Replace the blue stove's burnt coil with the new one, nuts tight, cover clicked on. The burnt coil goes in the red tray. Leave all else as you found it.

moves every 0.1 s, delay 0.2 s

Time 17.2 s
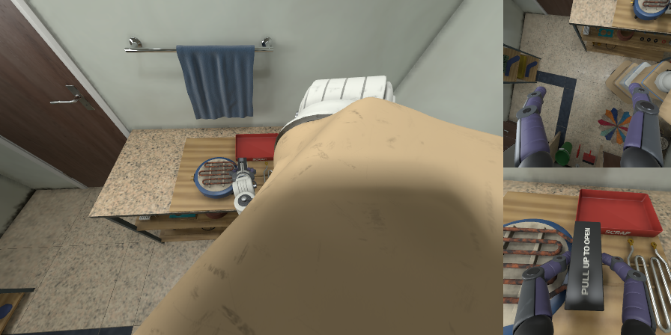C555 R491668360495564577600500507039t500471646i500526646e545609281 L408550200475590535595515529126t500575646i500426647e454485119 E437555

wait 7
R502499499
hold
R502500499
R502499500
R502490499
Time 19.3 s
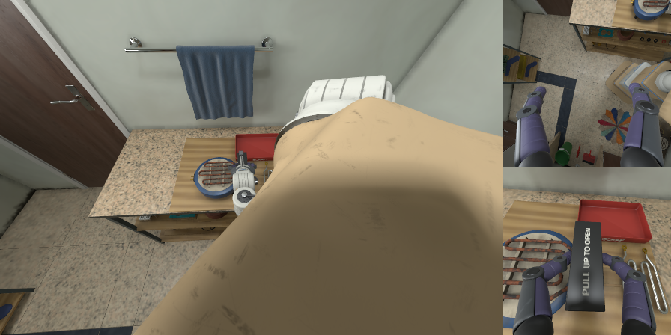C555 R491658360495564577600500507037t500472645i500526646e547609281 L408550200475590535595515529126t500575646i500426647e454485119 E437555

R541498516501508500500
R553500521501515500500
R557501524500520500500e492503516
R557501524500522500500e481506514
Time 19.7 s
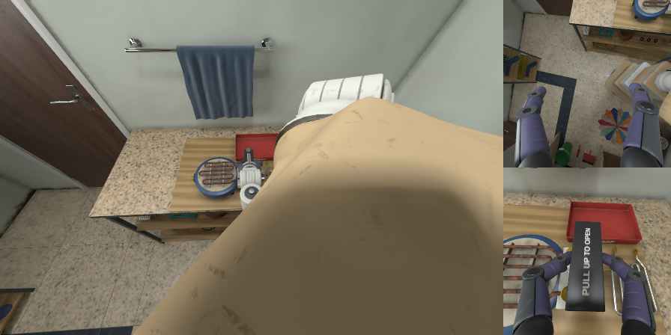C555 R501657364499564577600499501037t500472645i500526646e552608282 L408550200475590535595515529126t500575646i500426647e454485119 E437555

R557501524500524500500e472508512
R558502524500525499500e465509514
R558502524500525499500e465507521
R558502523500523499500
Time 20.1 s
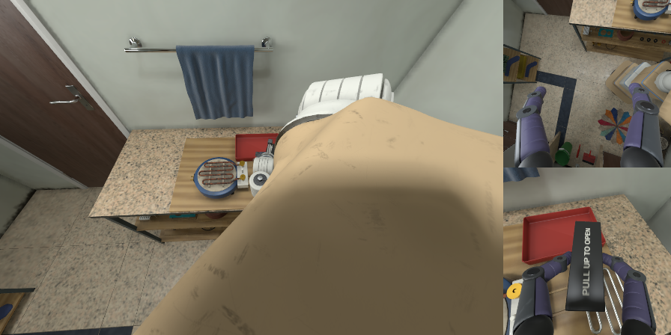C555 R525656375524564573595500470037t500472645i500526646e552608284 L408550200475590535595515529126t500575646i500426647e453485119 E437555

R557502522500519500500
R558502523500515500500
R554505522500508500500
R549510519
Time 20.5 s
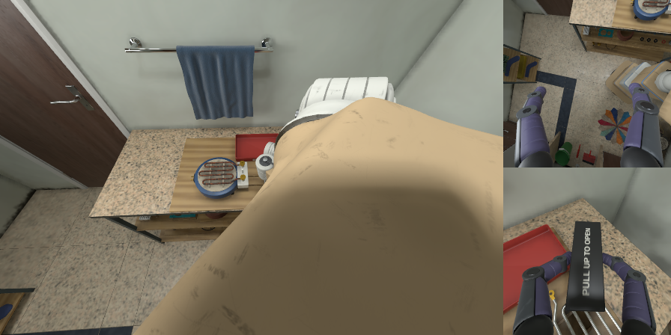C555 R551657385547563561580499440037t500472645i500526646e548610292 L408550200475590535595515529126t500575646i500426647e454485118 E437555

R535518512
R522523507
R510523503
R505521501
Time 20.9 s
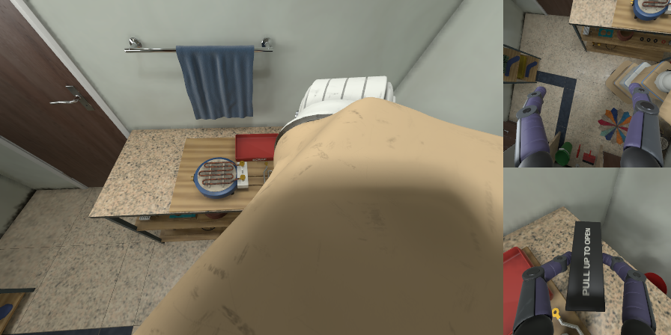C555 R571661393552563557575499434037t500472645i500526646e553608297 L408550200475590535595515529126t500575646i500426647e453485118 E437555

R502518500
R501517499
R501517499
R500516499e489501516
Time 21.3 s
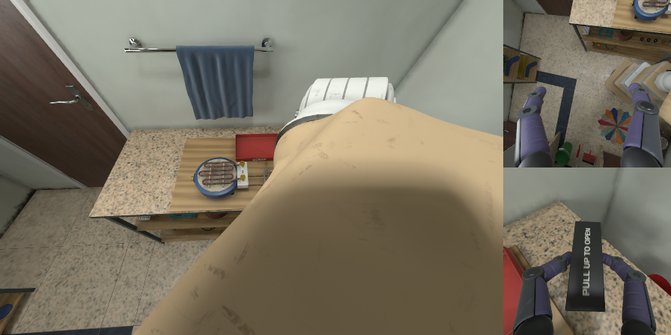C555 R574670394552563558575499434037t500472645i500526646e552608299 L408550200475590535595515529126t500575646i500426647e453485118 E437555

R500516499
R501516498
R501516498
R501516499
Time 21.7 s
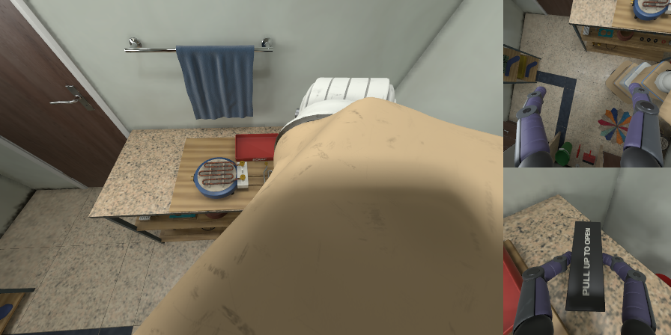C555 R574676395552563558575499434037t500472645i500526646e550608301 L408550200475590535595515529126t500575646i500426647e453485118 E437555

R501516499
R500516498
R501515498
R501515499
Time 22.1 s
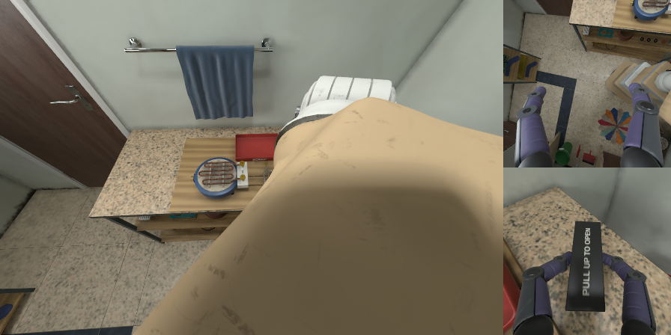C555 R574684395552563558575499434037t500472645i500526646e547608306 L408550200475590535595515529126t500575646i500426647e453485118 E437555

R501514498
R500512497
R500507497
hold
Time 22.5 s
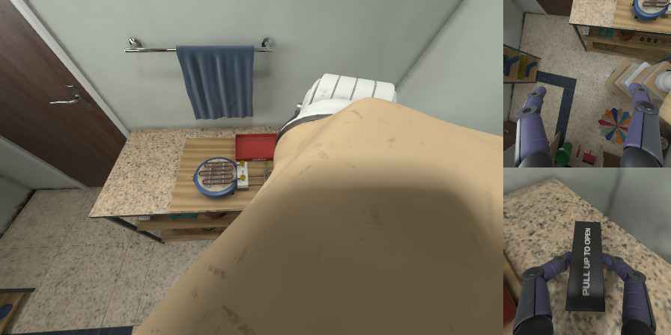C555 R574690395552563558575499434037t500472645i500526646e543607312 L408550200475590535595515529126t500575646i500426647e453485118 E437555

hold
hold
Rt500520494i500471489
Rt500507499i500489498
Rt500499500i500501500
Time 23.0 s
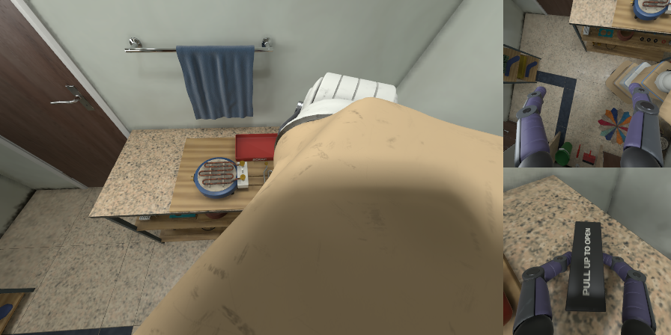C555 R574692395552563558575499434037t500472645i500526646e542607315 L408550200475590535595515529126t500575646i500426647e453485119 E437555

Rt500497500i500503500
Rt500495500i500504500
Rt500492500i500508500
Rt500495500
Ri500504501
